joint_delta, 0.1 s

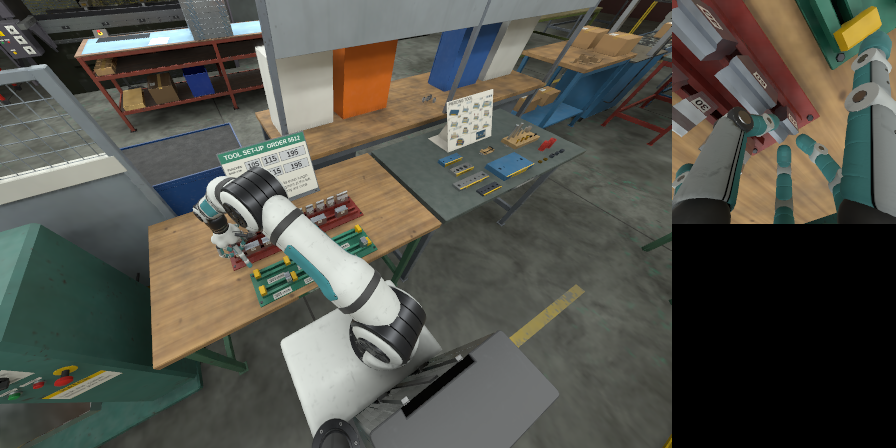R joints -26 57 75 0 48 -64, 641 280 70, 0 0 -100, 1 100 0, 30, tips 0 -23 147, 107 -35 135, 14 19 147, -13 19 147, -112 -37 129. Torso joints 806. Camera 9 153 877, 54 -30 -79, -49 -87 0

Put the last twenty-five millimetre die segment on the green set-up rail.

R501513496500490500499t500500500i503499497m500499499r500500500l500500500
